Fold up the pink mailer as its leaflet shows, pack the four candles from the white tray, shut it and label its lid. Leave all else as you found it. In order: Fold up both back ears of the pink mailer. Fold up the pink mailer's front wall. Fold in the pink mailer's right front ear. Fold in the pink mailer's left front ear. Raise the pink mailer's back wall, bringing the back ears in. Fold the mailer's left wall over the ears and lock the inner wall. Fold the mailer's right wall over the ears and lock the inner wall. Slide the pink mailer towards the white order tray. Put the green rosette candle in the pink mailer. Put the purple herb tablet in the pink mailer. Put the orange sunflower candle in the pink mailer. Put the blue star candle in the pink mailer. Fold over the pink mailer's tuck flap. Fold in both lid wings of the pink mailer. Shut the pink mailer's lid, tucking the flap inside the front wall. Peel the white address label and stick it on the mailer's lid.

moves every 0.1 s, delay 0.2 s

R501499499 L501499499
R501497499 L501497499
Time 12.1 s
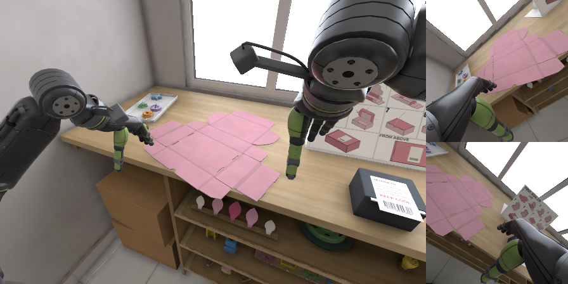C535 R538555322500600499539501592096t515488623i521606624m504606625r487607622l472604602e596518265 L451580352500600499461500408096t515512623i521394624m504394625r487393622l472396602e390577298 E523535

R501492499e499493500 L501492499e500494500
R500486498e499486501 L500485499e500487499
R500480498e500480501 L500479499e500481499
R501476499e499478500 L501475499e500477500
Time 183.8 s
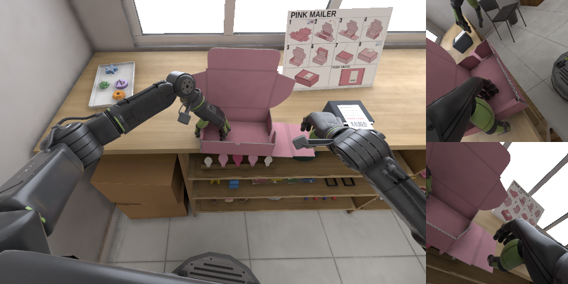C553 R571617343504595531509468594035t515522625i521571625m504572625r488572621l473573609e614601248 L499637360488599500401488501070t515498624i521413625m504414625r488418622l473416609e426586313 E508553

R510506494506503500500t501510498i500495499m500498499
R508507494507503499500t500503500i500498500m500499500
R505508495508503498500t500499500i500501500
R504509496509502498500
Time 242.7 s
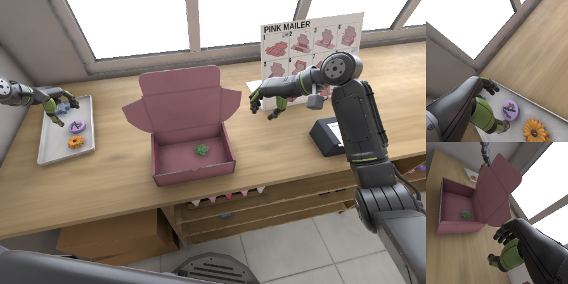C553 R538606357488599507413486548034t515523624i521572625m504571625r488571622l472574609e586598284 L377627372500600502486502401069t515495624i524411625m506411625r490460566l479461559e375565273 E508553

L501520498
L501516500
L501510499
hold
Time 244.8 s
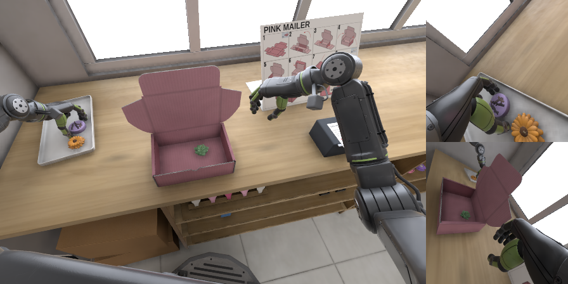C553 R538606357488599507413486548034t515523624i521572625m504571625r488571622l472574609e586598284 L377638372500600502486502401070t515496624i524412625m506411625r490460566l479461560e377569275 E508553

Lt500494500i500505500m500505500
Li500505500m500505500
Lt500499500i500505500m500505500
Li500505500m500505500
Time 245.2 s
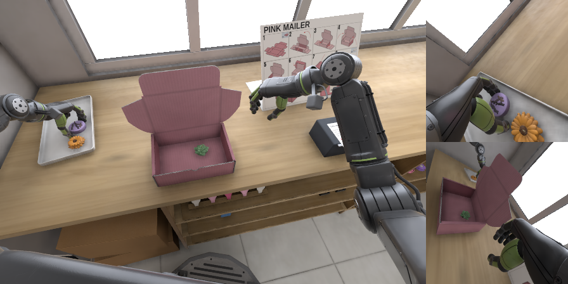C553 R538606357488599507413486548034t515523624i521572625m504571625r488571622l472574609e586598284 L376638372500600502486502401061t515494624i524419625m506418625r490460566l479461560e377569275 E508553

Li500505500m500505500
Li500505500m500504500
Li500505500m500504500
Li500505500m500504500
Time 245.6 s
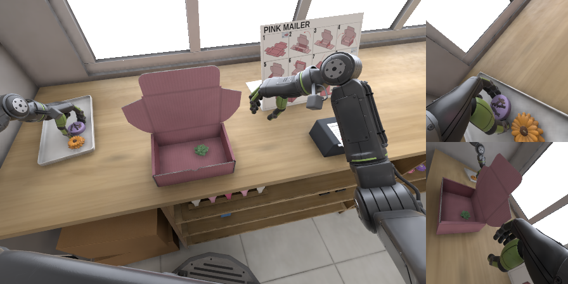C553 R538606357488599507413486548034t515523624i521572625m504571625r488571622l472574609e586598284 L376638372500600502486502401056t515495624i524425625m506424625r490460566l479461560e377569275 E508553

Li500505500m500504500
Li500505500m500504500
Li500501500m500504500
Li500499500m500501500
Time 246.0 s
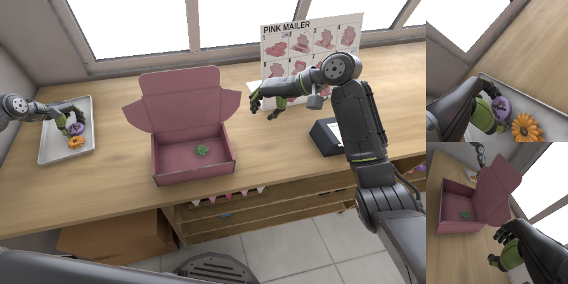C553 R538606357488599507413486548034t515523624i521572625m504571625r488571622l472574609e586598284 L377638372500600502486502401051t515496624i524430626m506430625r490460566l479461560e377569275 E508553

Lt501491500i499503499m500501499r500500499l500500499
L501503498t501485500i499506499m500503499r500500497l500500497
Lt501481499i499508498m500506498l501500497
L502502499r500500497
Li499509498m500507498r500500497l501499497
hold
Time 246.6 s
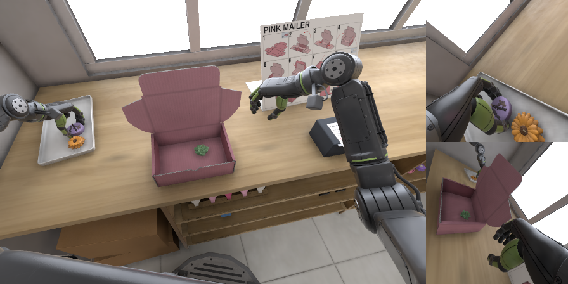C553 R538606357488599507413486548034t515523624i521572625m504571625r488571622l472574609e586598284 L376638372500600502486502401049t515494624i524431625m506430625r490460564l479461557e377569275 E508553

Lt500482499r500500497l500500498
Lr500500497l500500498
hold
Lr499499497l500499498
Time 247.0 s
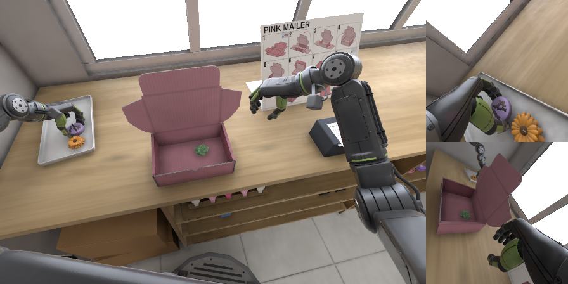C553 R538606357488599507413486548034t515523624i521572625m504571625r488571622l472574609e586598284 L376638372500600502486502401048t515494624i524431625m506430625r491460560l479460554e377569275 E508553

L501498499500500500500
L501496499
L501494499r500499499l500499499
L501493499
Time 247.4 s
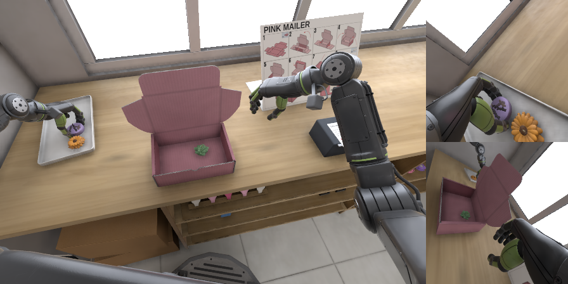C553 R538606357488599507413486548034t515523624i521572625m504571625r488571622l472574609e586598284 L377638371500600501486501401048t514494624i524431625m506430625r490459557l479459552e377569275 E508553

L501491498
L500489499t502482499r500499499
L500480499
L501467499
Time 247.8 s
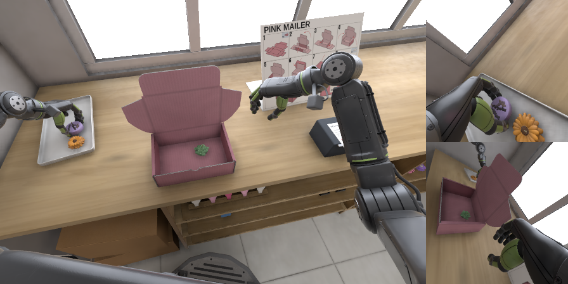C553 R538606357488599507413486548034t515523624i521572625m504571625r488571622l472574609e586598284 L377635371500600502486502401048t514494624i524431625m506430625r490458557l478458551e376568274 E508553

L502458498501501500500
L503458495
L506463487500503500500
L509469478500507500500
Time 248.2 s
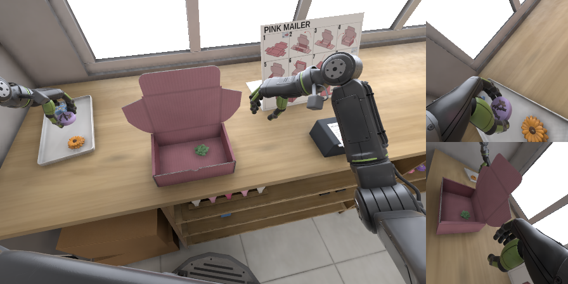C553 R538606357488599507413486548034t515523624i521572625m504571625r488571622l472574609e586598284 L377620371500600503486502401048t515494624i524431625m506430625r490457556l478458551e374562271 E508553

L514477466500510501500
L519485455501513501500
L521490448501516501500
L522492445501517501500
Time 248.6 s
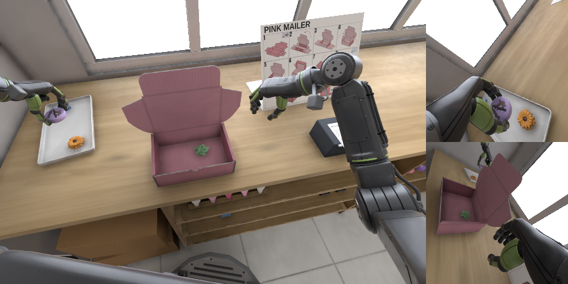C553 R538606357488599507413486548034t515523624i521572625m504571625r488571622l472574609e586598283 L383610357499600503472503404048t515494624i524431625m506430625r490457556l478458551e369549258 E508553

L523492444500517501500e501468461
L524493444500516501500e504474461
L525494447501516501500
L527495452500517501500
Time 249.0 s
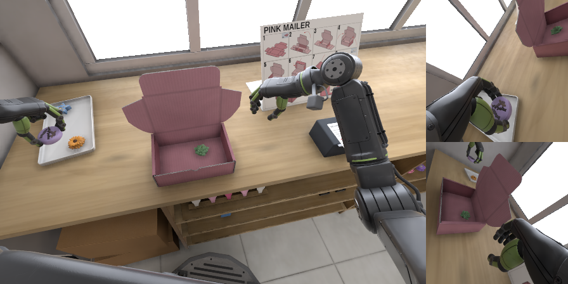C553 R538607357488599507413486548034t515523624i521572625m504571625r488571622l472574609e586598284 L392607333498600505449503414048t515494624i524431625m506430625r490457556l478458551e370534241 E508553

L533496465500516500500
L541499480500515500500
L548502495500515501500
L553504508500514501500
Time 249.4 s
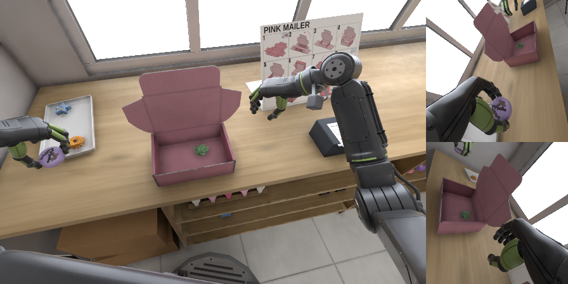C553 R538606357488599507413486548034t515523624i521572625m504571625r488571622l472574609e586598284 L406605318498600507430504429048t515494624i524431625m506430625r490457556l478458551e372529232 E508553

L557505516500514501500
L558505517501513501500
L558504516501513501500
L558504516501513501500
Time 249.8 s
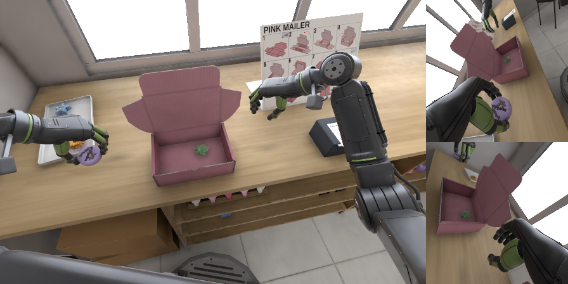C553 R538607357488599507413486548034t515523624i521572625m504571625r488571622l472574609e586598284 L430608323497600507416502445048t515494624i524431625m506430625r490457556l478458551e369539249 E508553

L558504516501513501500
L558504516501513501500
L558504516501513501500
L558505516501513501500e538537553
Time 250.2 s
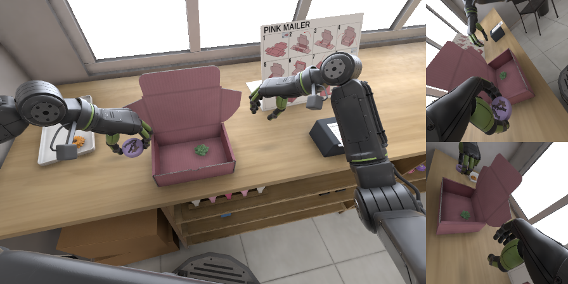C553 R538606357488599507413486548034t515523624i521572625m504571625r488571622l472574609e586598284 L455610331497600509407501463048t515494624i524431625m506430625r490457556l478458551e375564273 E508553

L545503512501510500500
L522500504501505500500
hold
hold
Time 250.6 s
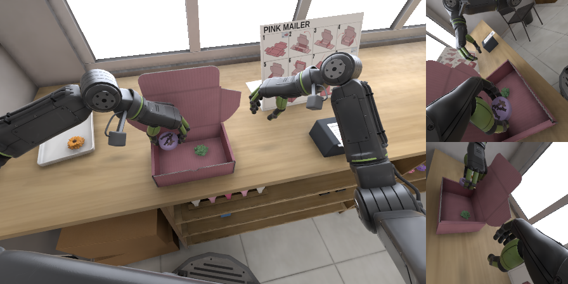C553 R538607357488599507413486548034t515523624i521572625m504571625r488571622l472574609e585598283 L473612336497599510403500477048t515494624i524431625m506430625r490457556l478458551e386575289 E508553

hold
hold
L501499500
L501500500
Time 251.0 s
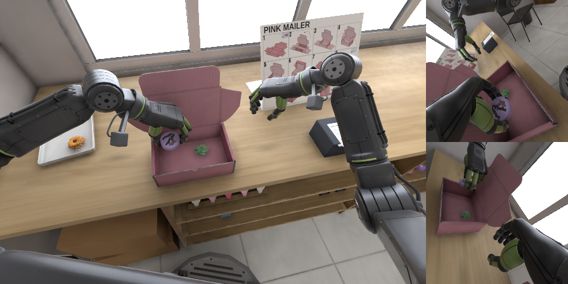C553 R538607357488599507413486548034t515523624i521572625m504571625r488571622l472574609e586598284 L473612336498599510403500477048t515494624i524431625m506430625r490457556l478458551e387575289 E508553

hold
hold
hold
L499514503502500501500
L498529507504500501500
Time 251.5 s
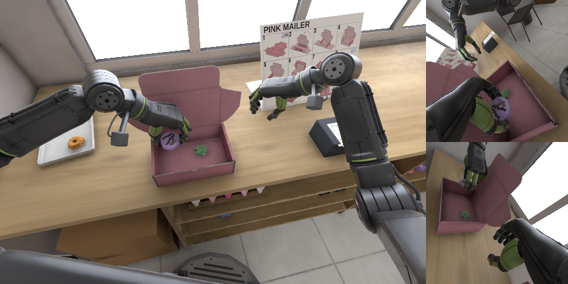C553 R538606357488599507413486548034t515523624i521572625m504571625r488571622l472574609e586598284 L473612336498599510403500477048t515494624i524431625m506430625r490457556l478458551e387575289 E508553

L498535508504500501500
L498533508504500501500
L498530506504500501500
L499526504504500501500
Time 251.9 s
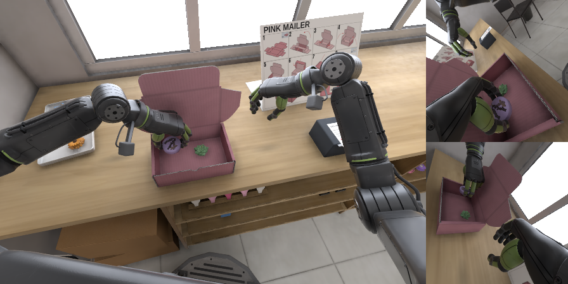C553 R538607357488599507413486548034t515523624i521572625m504571625r488571622l472574609e586598284 L472624339497599515403500477048t515494624i524431625m506430625r490457556l478458551e388580287 E508553

L500522503503499501500
L500518502
L500510500501500501500
Lt501486500i500506499m500505499
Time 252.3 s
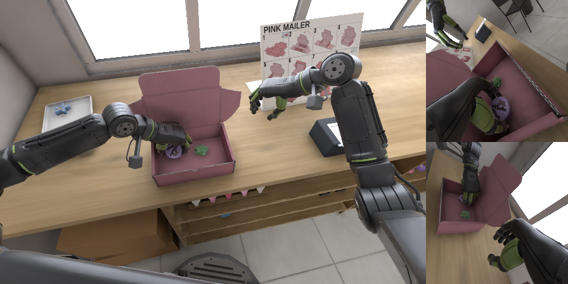C553 R538606357488599507413486548034t515523624i521572625m504571625r488571622l472574609e586598284 L471636342495598519403500476048t515494624i524431625m506430625r490457556l478458551e389584286 E508553

L501499499t500495500i500502500m500502500
Lt500501500i500499500m500499500
Lt500503500i499497500m500497500
Lt500505500i500495500m500495500
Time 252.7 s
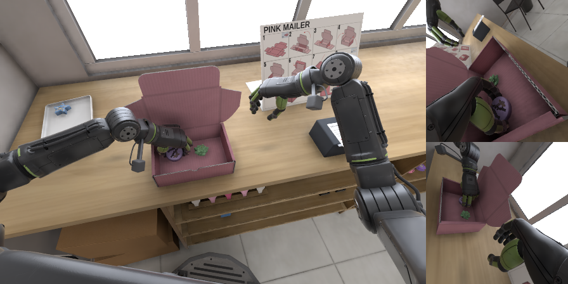C553 R538606357488599507413486548034t515523624i521572625m504571625r488571622l472574609e586598284 L471638342495598520403500476049t514494624i524431626m506429626r490457556l478458551e389584286 E508553

L500499499t501503500i500487500m500488500r500500503l500501501
Lt501498500i500489500m500490500r500501504l501502505
Lt500493501i500491500r500502507l500501504
Lt500492501r500501504l500501503
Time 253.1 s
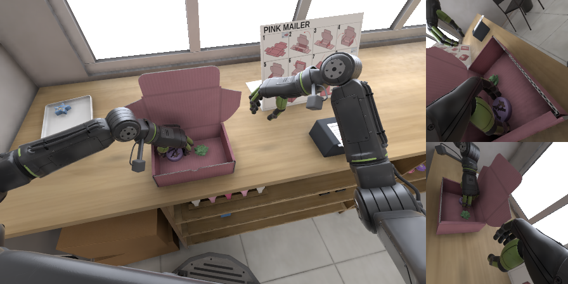C553 R538607357488599507413486548034t515523624i521572625m504571625r488571622l472574609e586598284 L471638342495598520403500476063t515498624i524422626m506420626r490458558l478459552e389584285 E508553

Lt500494500i500499500r500499503l500500502
Li500501500r500500502
Lr500501503l500500502
L501497499
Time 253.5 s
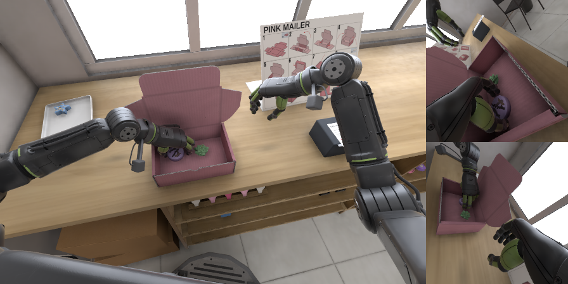C553 R538607357488599507413486548034t515523624i521572625m504571625r488571622l472574609e586598284 L471638342495598520403500476059t515490625i524416626m506417625r490459563l478460556e389584285 E508553

L501486497499500499500l500500502
L501472495498500499500l501500501
L502464493497500499500
L502461492496500499500l501501501
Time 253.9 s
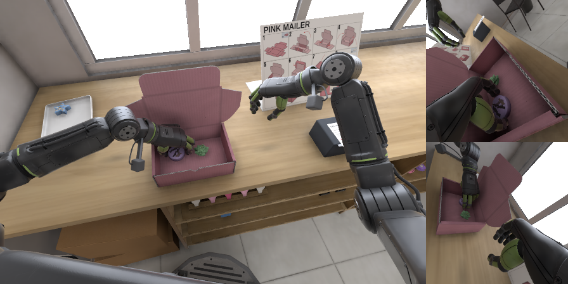C553 R538607357488599507413486548034t515523624i521572625m504571625r488571622l472574609e586598284 L471634341496598519403500476058t515489624i524417626m506417625r490460566l478460559e388582286 E508553

L502458490495500499500
L503459489494500499500
L502474492
hold
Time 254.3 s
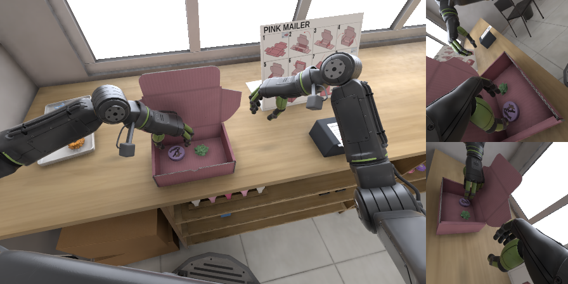C553 R538607357488599507413486548034t515523624i521572625m504571625r488571622l472574609e586598284 L472617338497599513403500476058t515489624i524417626m506417625r490460566l479461560e387576288 E508553

hold
hold
L501499499
hold
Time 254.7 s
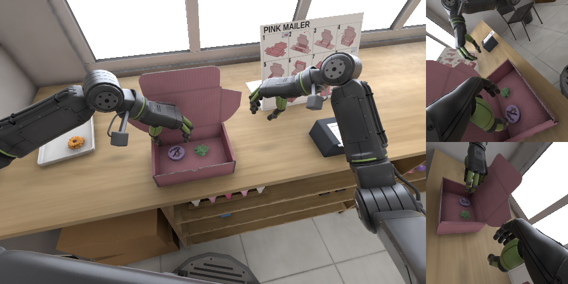C553 R538607357488599507413486548034t515523624i521572625m504571625r488571622l472574609e586598284 L472612337497599511403500476058t515489624i524417626m506417625r490460566l479461560e387576289 E508553

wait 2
Lt500501500i500499500m500501500
Lt500505501i498493501m499512496
Lt500513501i495486501m499530480
Lt500519499i493484499m500535462
Lt500517498i494486497m500525460
Li496491497m501510474
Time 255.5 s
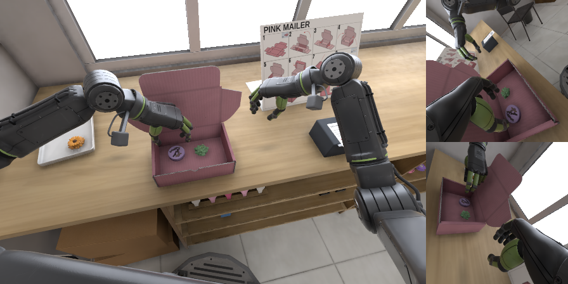C553 R538607357488599507413486548034t515523624i521572625m504571625r488571622l472574609e586598284 L472612337497599511403500476061t515499625i521405627m505440612r490460566l479461560e387576289 E508553

hold
Lm500501494
Lm500500495
L493498496500499500500t500487502i500514502
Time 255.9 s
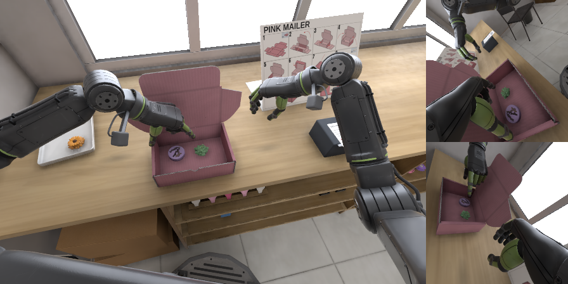C553 R538607357488599507413486548034t515523624i521572625m504571625r488571622l472574609e586598284 L472612337497599511403500476072t515512623i515394624m506457578r490460566l479461560e387576289 E508553

L471495490500495499500t500483500i500518498
L450493483499492499500t500486498i500516496
L442492480499490499500t500491492i500511487
L442492481499490499500t500494492i500505492
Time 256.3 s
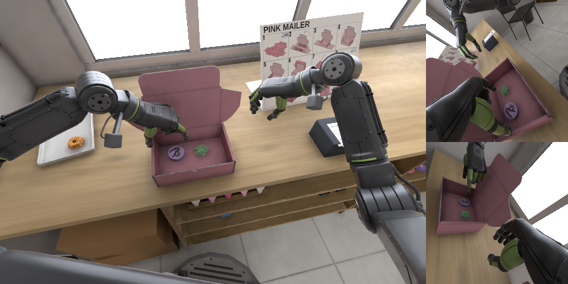C553 R538607357488599507413486548034t515523624i521572625m504571625r488571622l472574609e585598283 L464611334498599510404500471050t515498624i515410624m506457574r490460566l479461560e378569278 E508553

L443493482499491500500t500497495i500504493
L443493482499491500500t500495491i500502496
L443493482499490500500t500496498i500502499e497447452
L442493482499490499500t500500499i500500499
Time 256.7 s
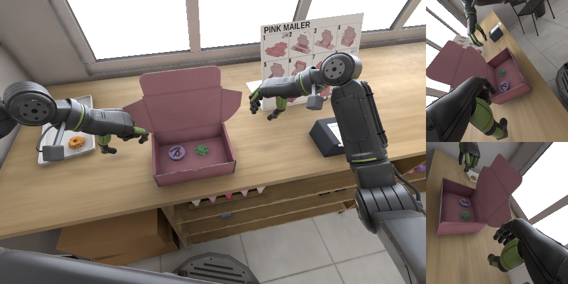C553 R538606357488599507413486548034t515523624i521572625m504571625r488571622l472574609e586598284 L438609326497600508409501458038t515491616i515419613m506457574r490460566l479461560e369544255 E508553

L442493483499490499500t500500499i500500499
L445495488498490500500t500499496
L452499500498489499500
L458504514498487499500
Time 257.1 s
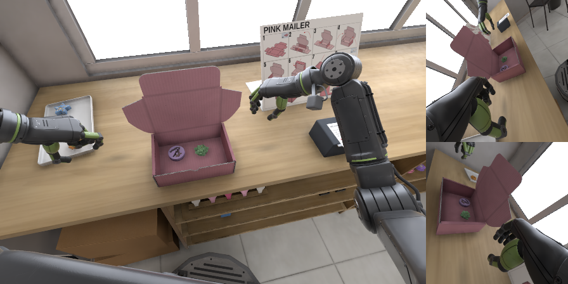C553 R538607357488599507413486548034t515523624i521572625m504571625r488571622l472574609e586598284 L413606319498600506417502444035t515488612i515420611m506457574r490460566l479461560e371530238 E508553

L465509530498486499500
L471513542498485499500
L474515549499484499500
L476516551499484499500
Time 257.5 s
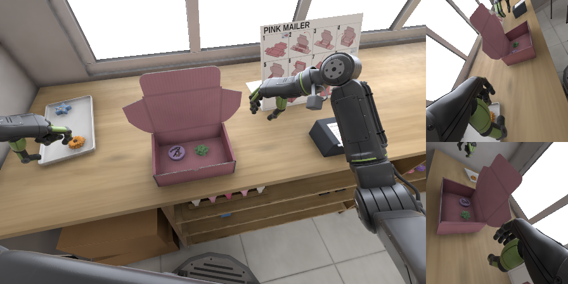C553 R538607357488599507413486548034t515523624i521572625m504571625r488571622l472574609e586598284 L395609328499600503430501428034t515487609i515420610m506457574r490460566l479461560e369536244 E508553

L477516552499484499500
L480513546499486500500
L489507525499492500500
L498500507
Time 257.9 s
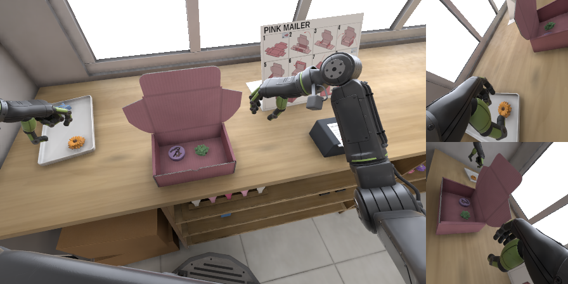C553 R538607357488599507413486548034t515523624i521572625m504571625r488571622l472574609e586598284 L384617350501600500449501414034t515487609i515420610m506457574r490460566l479461560e370551260 E508553

hold
L502498499501500501500
hold
hold
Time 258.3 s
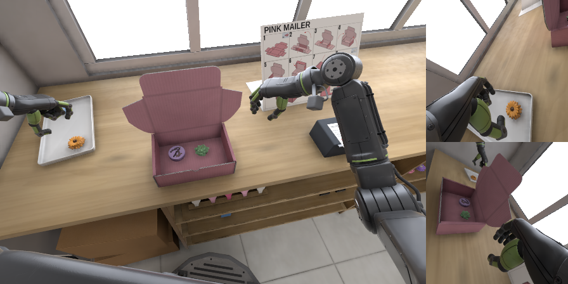C553 R538607357488599507413486548034t515523624i521572625m504571625r488571622l472574609e586598284 L382618354501600500453500412034t515487609i515420610m506457574r490460566l479461560e370553261 E508553

hold
L502513498
L503528496
L503533496
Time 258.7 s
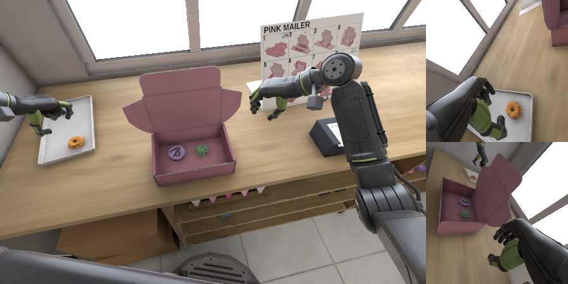C553 R538607357488599507413486548034t515523624i521572625m504571625r488571622l472574609e586598284 L382619355500600500453500412034t515487609i515420610m506457574r490460566l479461560e370553262 E508553

L502530497501500501500
L502526497
L501523497
L501520499
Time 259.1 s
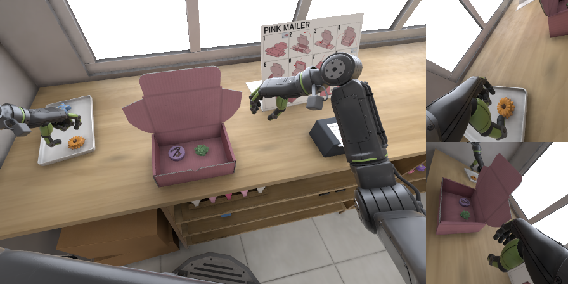C553 R538607357488599507413486548034t515523624i521572625m504571625r488571622l472574609e586598284 L383633353500600500453500412034t515487609i515420610m506457574r490460566l479461560e371558264 E508553

L501518499
L501510499
hold
hold
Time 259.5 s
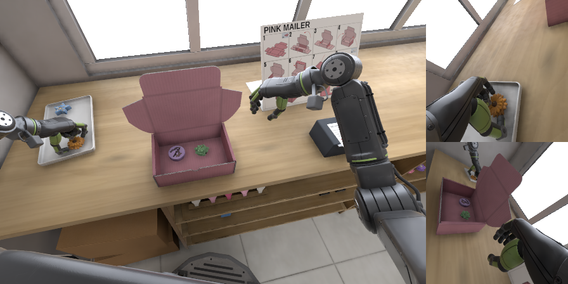C553 R538607357488599507413486548034t515523624i521572625m504571625r488571622l472574609e586598284 L383642353500600500453500412034t515487609i515420610m506457574r490460566l479461560e372561265 E508553

L501500499
L501501499t501500500
Lt500496499i500503499
Lt500494499i500505499m500500498r500500498l500500498
Lm500500497r500500497l500500497
L501501498m500500497r500500497
Lm500500497r500500497l500499498
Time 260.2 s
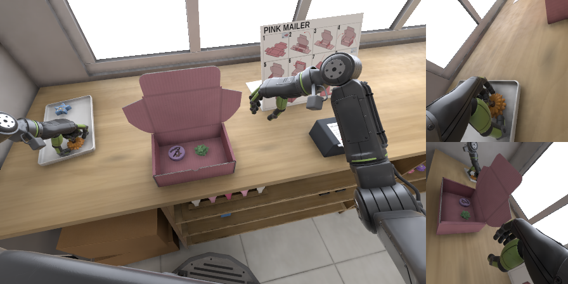C553 R538607357488599507413486548034t515523624i521572625m504571625r488571622l472574609e586598284 L383643354500600501453500412032t515485608i515420609m506457573r490460565l479461559e372562266 E508553

hold
hold
L501497499500500500500m500500499r500499499l500500499
L501496499
L501494499
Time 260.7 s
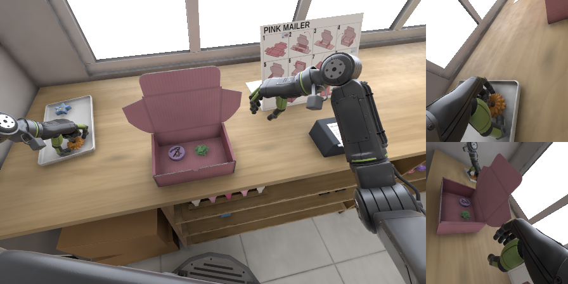C553 R538607357488599507413486548034t515523624i521572625m504571625r488571622l472574609e586598284 L383643353500600501453501412032t515485608i515421609m506457569r490460561l479460556e372561265 E508553

L501492499
L501490499
L501486499i501504499m500500499
L501474499t501495499i501505499r499499499l500499499
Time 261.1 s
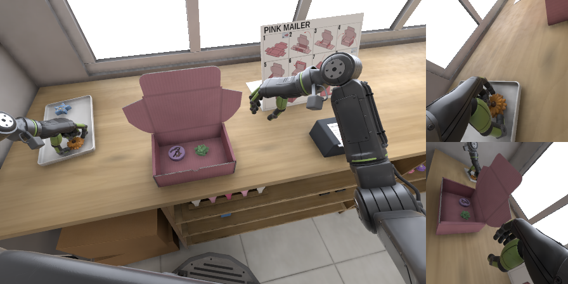C553 R538607357488599507413486548034t515523624i521572625m504571625r488571622l472574609e586598284 L383641353500600501453501412030t515484609i515421610m506457569r490459561l478460555e371560265 E508553

L501461499i501506499m500499498r499499498l500499498
L502457497t501494499m500499498
L504459492500502500500t500493499i501507498m501499498r500499498l501499498
L508464483500505499500i501508498m501500498r500499498
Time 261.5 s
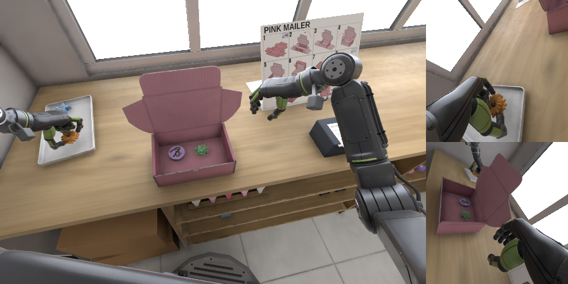C553 R538607357488599507413486548034t515523624i521572625m504571625r488571622l472574609e586598284 L383628353500600501453501412031t516484608i516422610m506456567r490458559l478459554e370554261 E508553

L513469473500508499500t500492499m500500497r500499498l500499498
L518476462499511500500
L522481454499514500500
L524483449500516500500
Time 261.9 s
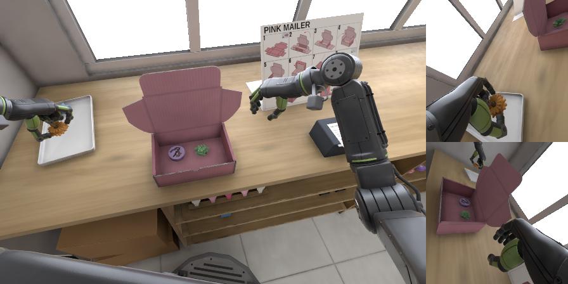C553 R538607357488599507413486548034t515523624i521572625m504571625r488571622l472574609e586598284 L387614344500600501445501416031t516484609i516422610m506456564r490457557l478458552e369542252 E508553

L526484449500516500500
L531488457499515500500
L537492468499514499500
L545496483499512499500
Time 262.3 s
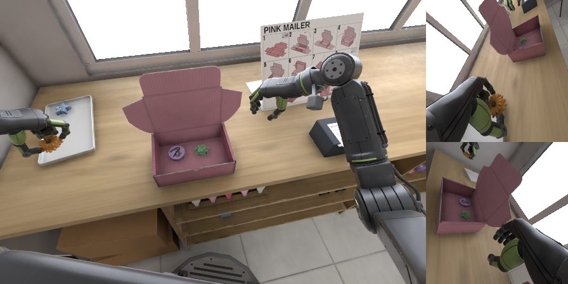C553 R538607357488599507413486548034t515523624i521572625m504571625r488571622l472574609e586598284 L398607324500600501428500431031t516484609i516422610m506456563r490457557l478458551e371529239 E508553

L551499496499510500500
L556502504499509500500
L558504509500508500500
L559504511500507499500
